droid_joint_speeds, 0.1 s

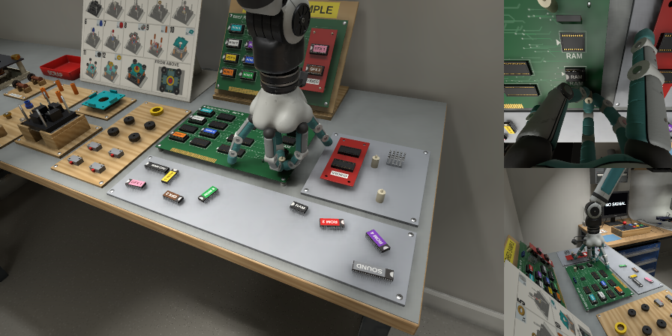R joints -8 53 95 0 32 131, 609 78 24, 0 0 -100, -55 -84 0, 6, tips 0 -9 145, 98 -32 141, 7 10 146, -6 10 146, -89 -29 145. Torso joints 807. Camera 269 -257 406, 48 60 -64, 74 -67 -7

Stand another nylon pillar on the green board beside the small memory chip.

[0.00, 0.06, -0.03, 0.00, -0.03, 0.00, 0.82, 0.000, 0.000, 0.000, 0.000, 0.000, 0.000, 0.000, 0.000, 0.000, 0.000, 0.000, 0.000, 0.000, 0.000, 0.000, -0.001]
